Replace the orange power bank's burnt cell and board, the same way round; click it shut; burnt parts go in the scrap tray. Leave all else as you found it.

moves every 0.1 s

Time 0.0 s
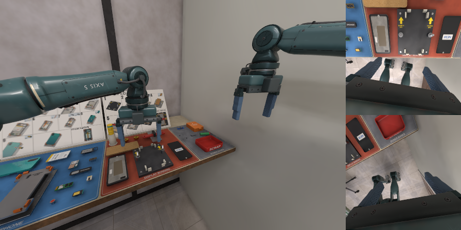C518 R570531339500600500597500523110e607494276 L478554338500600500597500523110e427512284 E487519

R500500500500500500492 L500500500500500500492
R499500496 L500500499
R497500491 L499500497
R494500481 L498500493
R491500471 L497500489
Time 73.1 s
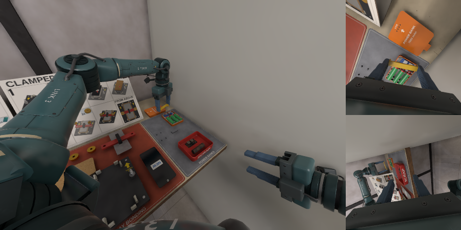C535 R563580303445543571527590466050e618591202 L493583386500600500557500582074e441522331 E525536

L538506473499527500500
L532510478500524500500
L521510486500514499500
L511507493
L503504497
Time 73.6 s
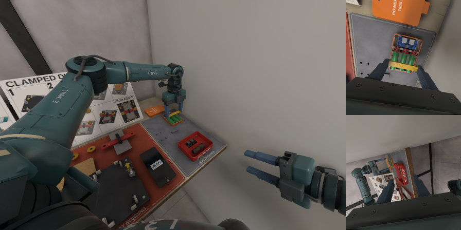C535 R563580303445543571527590466050e618591202 L507587376500600500581500559074e446523332 E525536

hold
hold
L500500501
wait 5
L500504500
L499507499500499501500
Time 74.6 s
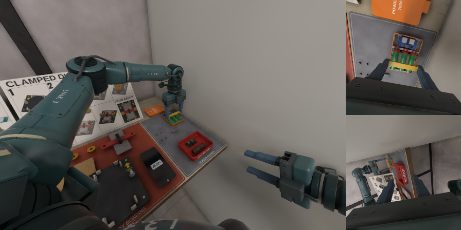C535 R563580303445543571527590466050e618591202 L507588376500600500581500559074e446523332 E525536

L499509499
L500509500
L500508500
L500506500
L500506500
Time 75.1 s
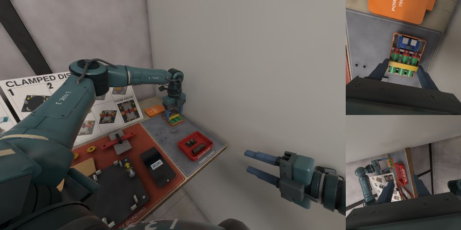C535 R563580303445543571527590466050e618591202 L507592376499600500580501560074e447525333 E525536

L500508500
L500512500
L499516500
L499520500
L499523501
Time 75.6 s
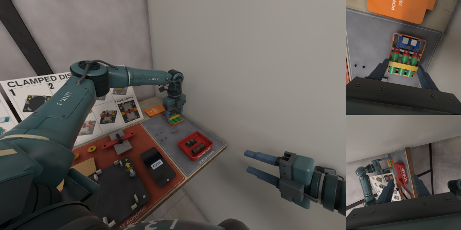C535 R563580303445543571527590467050e618591203 L507593376500600500580500560074e447526334 E525536

hold
hold
L499517500
L499511500
L499505500
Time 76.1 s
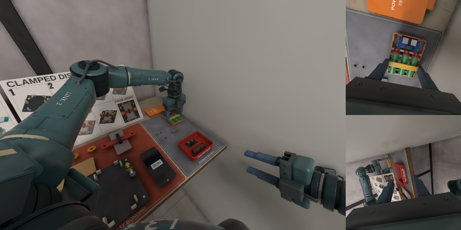C535 R563580303445543571527590466050e618591203 L507593376500600500580500560074e447525333 E525536

L499500500
L499497500e501494499
L500495500
L501495500
hold
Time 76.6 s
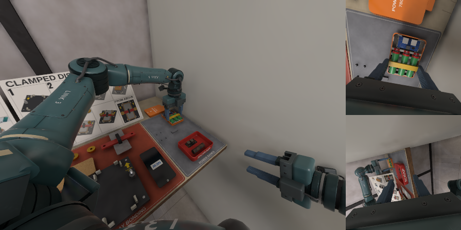C535 R563579303445543571527590466050e618591202 L507591375499600500580501560074e447524332 E525536

hold
L500499500
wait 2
L500501500
L500502500
L500503500
L500502500500500500512
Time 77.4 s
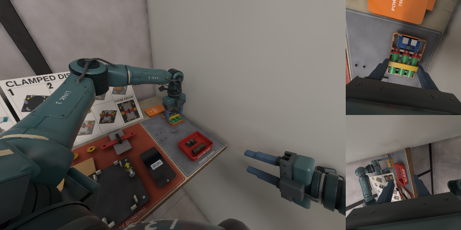C535 R563580303445543571527590466050e618591202 L507592376500600500580501560074e447524332 E525536

hold
hold
hold
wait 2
L500497500
L499492500
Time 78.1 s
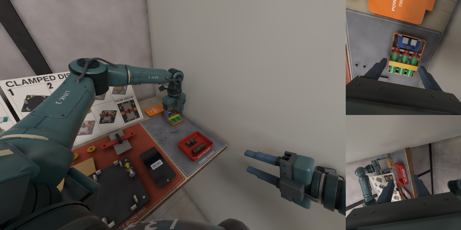C535 R563580303445543571527590466050e618591202 L507591376500600500580501560086e447524332 E525536

L496486501
L491484503500497500510
L481486506500481500500
L473490509501464500500
L467493510500458500500
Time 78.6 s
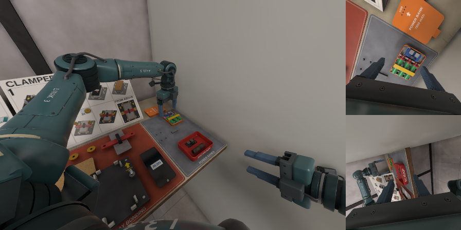C535 R563580303445543571527590466050e618591202 L497584379500600500553500585096e441521331 E525536

L466495512500458500500
L469498516500459500500
L474500519500459500500e495498498
L479503523501459500500
L483504526501460500500
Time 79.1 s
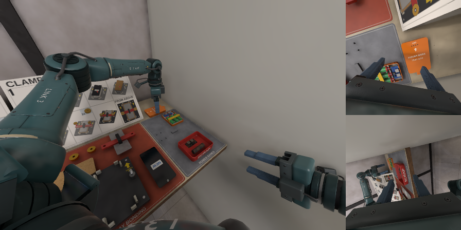C535 R563580303445543571527590466050e618591202 L483584389500600500477500597096e436521330 E525536

L486507525500461500500
L489508521500464500500
L492507514501478500500
L496505507
L498503503
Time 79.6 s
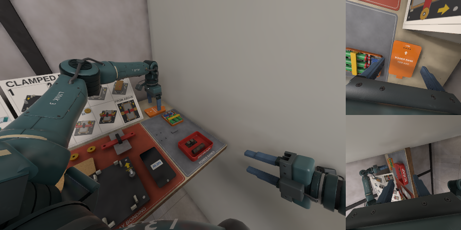C535 R563580303445543571527590466050e618591202 L478587397500600501439500579096e441524332 E525536

hold
L500500500500500500500
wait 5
L500504500
L500509501499501501500
L500512501
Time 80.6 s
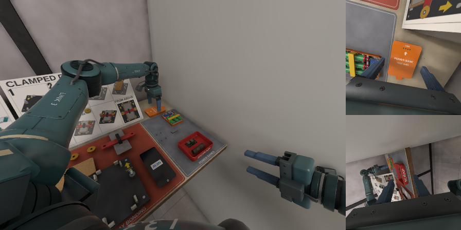C535 R563580303445543571527590466050e618591202 L478589397500600500440500580096e442526332 E525536

L501513500
L501512500
L500510500
L500507500
L500505500
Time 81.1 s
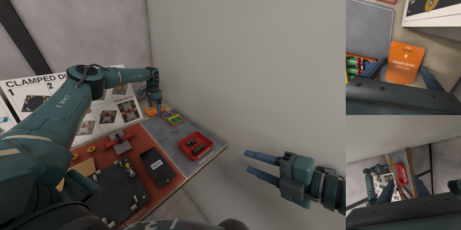C535 R563580303445543571527590466050e618591202 L478595397499600500440500580096e442528333 E525536

hold
hold
L500500500500500500471
hold
L500501500
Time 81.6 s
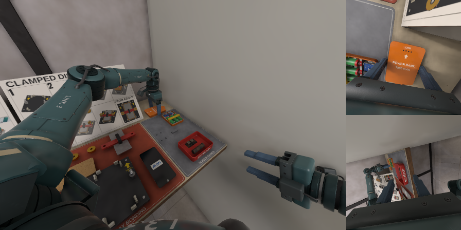C535 R563580303445543571527590466050e618591202 L478596397499600500440500580086e442529333 E525536

hold
hold
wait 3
L500497500
L500492500
L500485500
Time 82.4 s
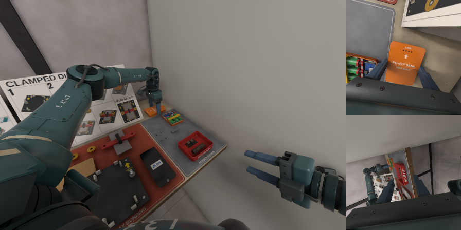C535 R563580303445543571527590466050e618591202 L478594397499600500440500580079e442528332 E525536

L501481500500501500500
L503480497500505500500
L506483493500511500500
L510487488500523500500e494490496
L514492484500533500500e494490496
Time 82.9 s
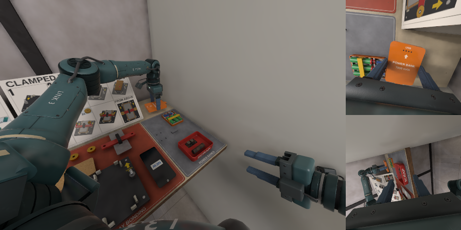C535 R563580303445543571527590466050e618591202 L481585394499600500457500590079e441523331 E525536

L516494481500537500500
L516496481499538500500
L516498481499537500500
L516500481500537500500
L516502481500537499500
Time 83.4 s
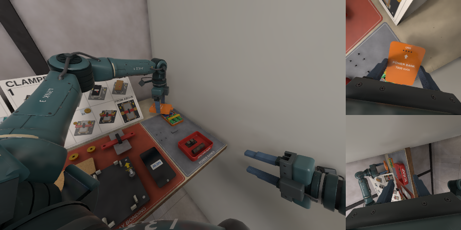C535 R563580303445543571527590466050e618591202 L490583384499600501527500596079e438521330 E525536

L516504481500538500500
L516506481499540500500e501499500
L514505483499539500500
L510504488500524500500
L506503493500508500500
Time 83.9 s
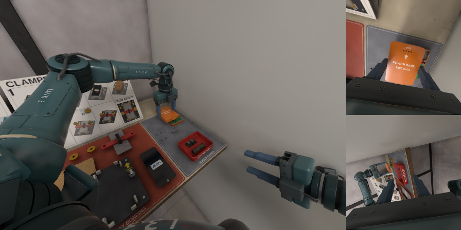C535 R563580303445543571527590466050e618591202 L497586375500600501580500560079e437521330 E525536

L503502497
hold
hold
hold
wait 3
L505499503502500499500
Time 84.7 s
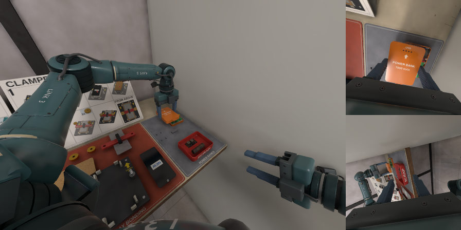C535 R563580303445543571527590466050e618591202 L498586374500600500581500559079e438521330 E525536

L510499507503500498500
L513500509504500498500
L513501509505500497500
L509502506
L504503503
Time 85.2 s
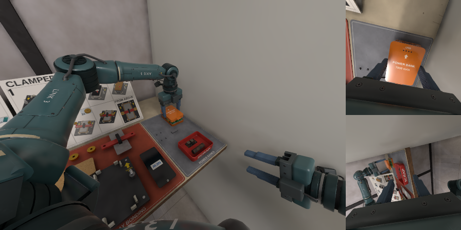C535 R563580303445543571527590466050e618591202 L504587378504600507580493559079e441522331 E525536

L501506501
L500507500
L501505501
L503502502500500501500
L503505502498500503500
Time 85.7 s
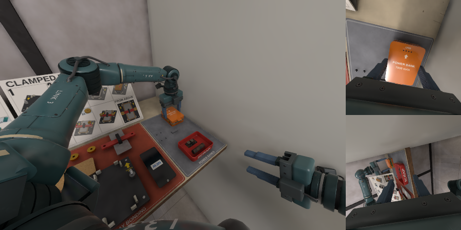C535 R563580303445543571527590466050e618591202 L505589379503600507580493559079e442523332 E525536

L500508501496500505500
L498507501497500504500
L498503501
L498502501499500499500
L499503501498500498500
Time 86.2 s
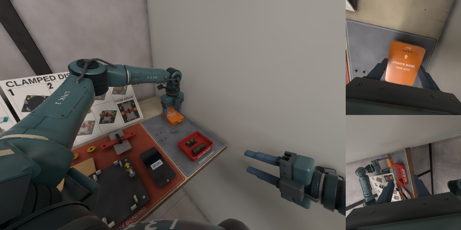C535 R563580303445543571527590466050e618591202 L504592379499600502581499559079e446525333 E525536

L499505500
L499507500
L499511500
L499515500
L499520500
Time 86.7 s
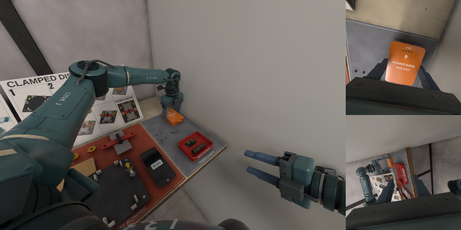C535 R563580303445543571527590466050e618591203 L505592380500600502581499559079e446526333 E525536

L499523500499500501500
L499523500
L499522500
L498517500
L498511500
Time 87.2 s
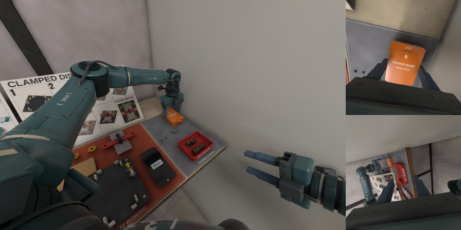C535 R563580303445543571527590466050e618591203 L505593380500600501581499559079e447526334 E525536

L499505500
L499499500
L499495500
L499491500
hold
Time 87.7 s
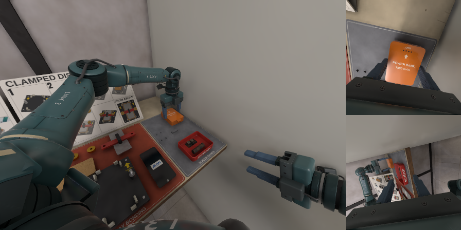C535 R563579303445543571527590466050e618591202 L504591379499600501581500559079e446525332 E525536

hold
L500499500
hold
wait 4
L500503500
L500505500
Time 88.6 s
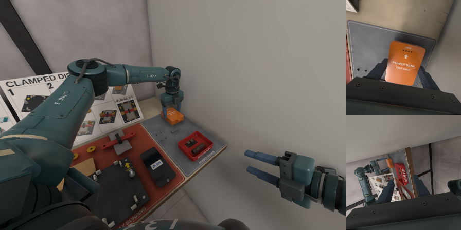C535 R563580303445543571527590466050e618591202 L504591379500600501581500559079e446525332 E525536

L500505500
L500503500500500500517
hold
hold
hold
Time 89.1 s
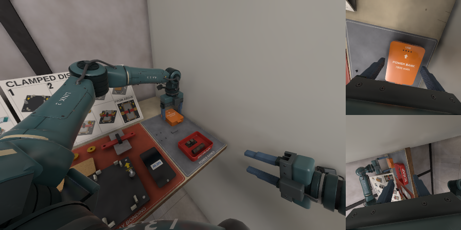C535 R563580303445543571527590466050e618591202 L504592379499600501581500559096e446526333 E525536

hold
hold
L500496500
L500491499
L500482498e498489497
L498475495e496485496
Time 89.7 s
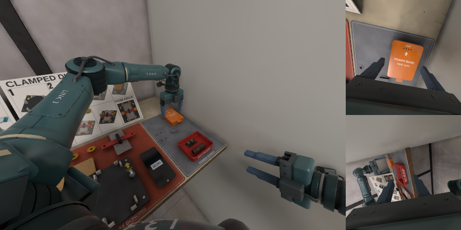C535 R563580303445543571527590466050e618591202 L504586379500600501581500559096e446523332 E525536

L495468488e489483494
L492465481e483483492
L491464477e481483491
L491466477e482484490
L493474482
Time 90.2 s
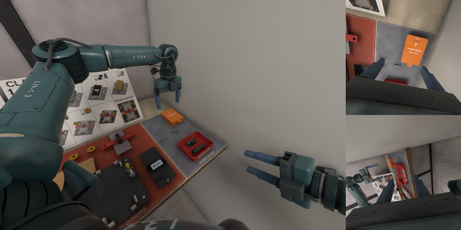C535 R563580303445543571527590466050e618591202 L500567368500600501581499559096e437514328 E525536

L495484488
L498492494
hold
hold
hold
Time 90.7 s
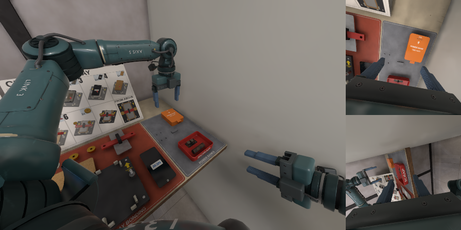C535 R563579303445543571527590466050e618591202 L499564366499600501581500559096e435512326 E525536

hold
hold
hold
hold
hold
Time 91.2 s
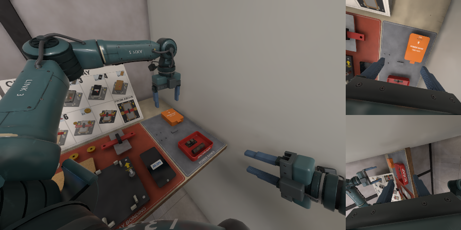C535 R563579303445543571527590466050e618591202 L499564366499600501581500559096e435512326 E525536

done
